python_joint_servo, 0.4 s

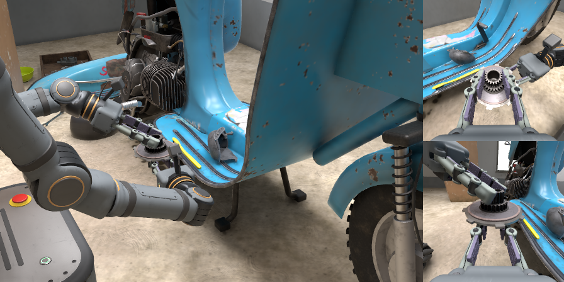R joints 17 -8 44 87 -80 61, 473 87 274, 9 100 0, 100 -9 0, 20. L joints -24 -4 119 -141 47 -50, 468 101 329, 74 -46 -49, -53 -85 0, 35. Torso joints 205. Camera 68 -874 857, 45 77 -46, 86 -51 -1
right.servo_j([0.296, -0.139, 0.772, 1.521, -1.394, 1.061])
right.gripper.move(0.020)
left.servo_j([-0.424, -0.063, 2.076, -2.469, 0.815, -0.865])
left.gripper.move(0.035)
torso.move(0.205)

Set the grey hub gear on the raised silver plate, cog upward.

right.servo_j([0.297, -0.139, 0.770, 1.520, -1.393, 1.062])
right.gripper.move(0.000)
left.servo_j([-0.423, -0.070, 2.076, -2.476, 0.818, -0.869])
left.gripper.move(0.048)
